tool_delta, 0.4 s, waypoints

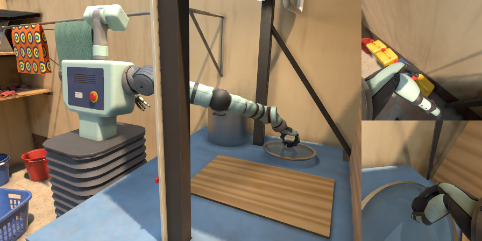R 512 469 1145, 12 94 32, 96 -4 -26, 24, tips 12 21 104, 21 60 105, 5 54 104. L -220 369 1536, 71 70 8, 45 -36 -82, 81, tips 13 10 103, 18 -89 104, 3 -90 105. Base. Camera 1298, -1 29 96, 100 2 0

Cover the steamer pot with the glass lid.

R503500489500500500485t504524492i498484495m500491496 L500500500t500500500 B500500500
